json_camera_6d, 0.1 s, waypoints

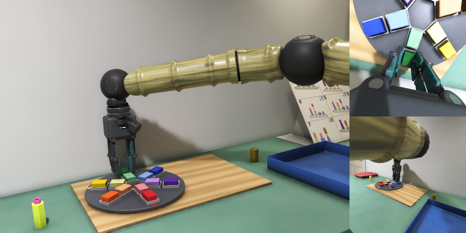R -147 141 964, 5 98 19, -89 13 -44, 30. Camera 371, -5 -98 -20
{"arm": {"position": [-0.147, 0.141, 0.964], "rotation": [0.457, 0.149, -0.877, -0.888, 0.127, -0.442], "gripper": 0.030}}

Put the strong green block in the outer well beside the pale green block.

{"arm": {"position": [-0.148, 0.121, 0.960], "rotation": [0.451, 0.156, -0.879, -0.891, 0.131, -0.434], "gripper": 0.030}}
